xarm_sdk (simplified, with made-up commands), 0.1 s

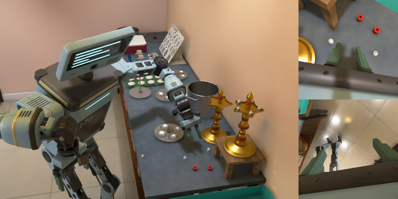R 373 -374 383, 0 0 -100, 0 -100 0, 110. L 523 379 95, 62 -23 -75, -44 -89 -9, 33. Base. Camera 994 -837 1169, -46 71 -54, 84 55 0
right.set_servo_cartesian([372.7, -374.2, 382.8, -180.0, -0.1, 0.0])
right.set_gripper_position(850)
left.set_servo_cartesian([523.1, 379.4, 94.7, -173.4, -40.9, -30.5])
left.set_gripper_position(258)
base.move(0.0, 0.0, 0.0)

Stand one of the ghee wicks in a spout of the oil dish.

right.set_servo_cartesian([372.8, -374.2, 382.6, -180.0, -0.1, 0.0])
left.set_servo_cartesian([557.0, 406.6, 69.3, -176.6, -43.6, -20.4])
base.move(-0.1, 0.1, 0.0)
